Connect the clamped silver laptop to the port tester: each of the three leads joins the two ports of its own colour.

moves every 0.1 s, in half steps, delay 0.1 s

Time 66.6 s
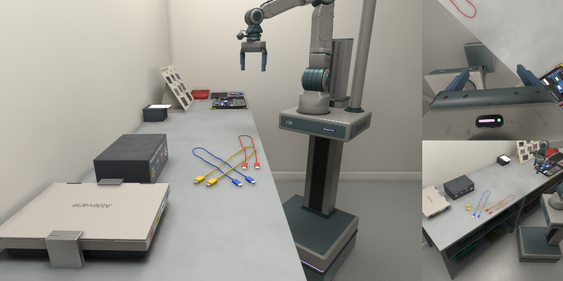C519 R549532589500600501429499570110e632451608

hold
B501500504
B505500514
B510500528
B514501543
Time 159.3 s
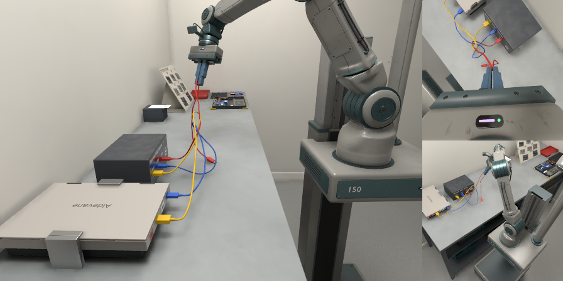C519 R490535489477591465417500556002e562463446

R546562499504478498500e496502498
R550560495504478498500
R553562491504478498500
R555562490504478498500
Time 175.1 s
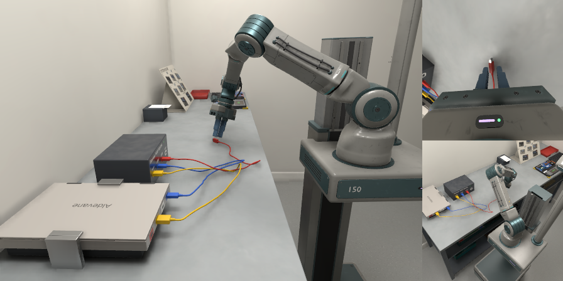C519 R504594530474594478572534561018e533497467

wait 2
R502508500
R502514500
R500512500
R500506500
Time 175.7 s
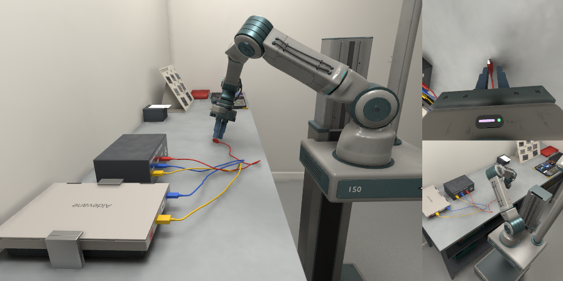C519 R504596530474594478572534561018e532497467

R500504500
R502504500
R500504500
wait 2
R498504498
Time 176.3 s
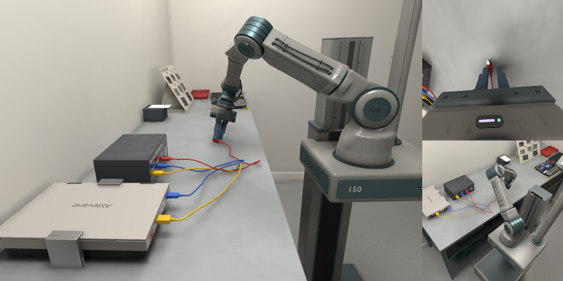C519 R504597530474594478572534561018e532498468

R496504496
R492504493
R490506493
R490508493
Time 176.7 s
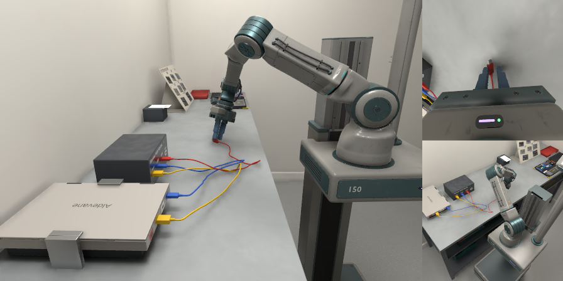C519 R503597529473594478572534561018e532498467

R492508493
R494510496
R496510496
R496508496
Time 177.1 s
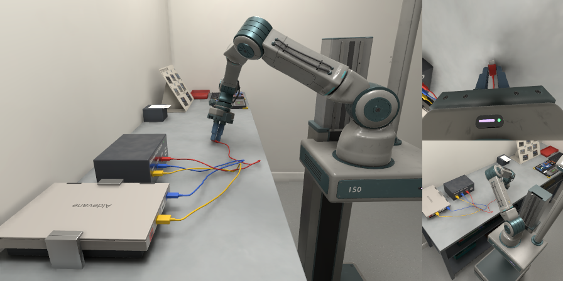C519 R502598528474594478572534561018e531498466

hold
R496502498500500500497
hold
hold
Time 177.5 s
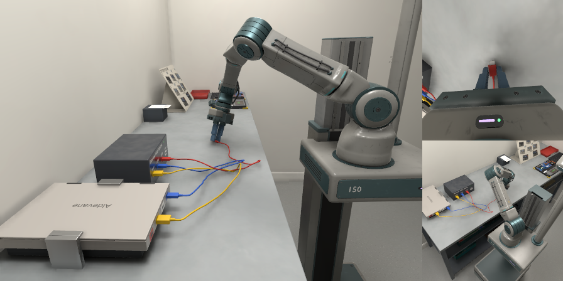C519 R501599528474594478572534561018e531499466

R498502498
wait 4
R500502498498500500496
R500502500498500500509
R500500500500500500500
hold
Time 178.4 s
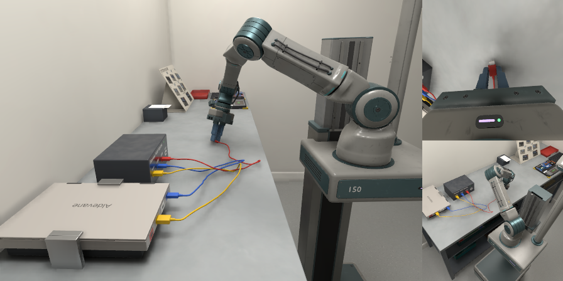C519 R501599528474594478572534560017e531499466

hold
hold
hold
R500502498507500490500
R500504498515500483500
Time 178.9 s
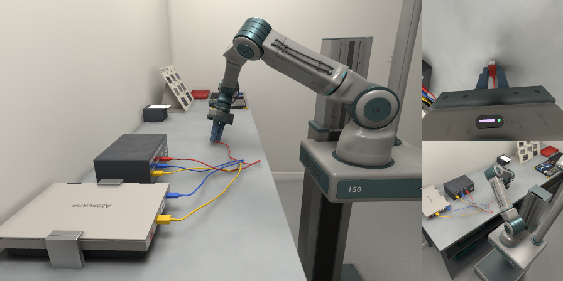C519 R501599528475594479572533561017e531499466

R498506498520500477500
R500506498520500475500
R500504500518500477500
R498504500515500481500
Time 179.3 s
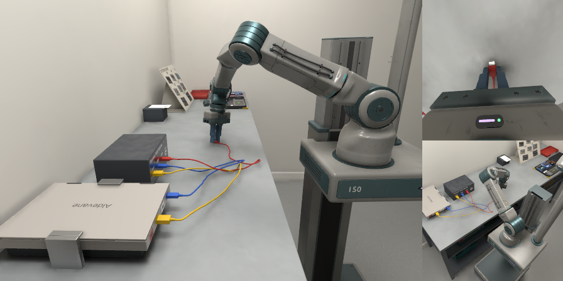C519 R501600527491599492576512564017e527501457

R500504500513500487500
R500506500507500492500
R500506500502500496500
R500506500
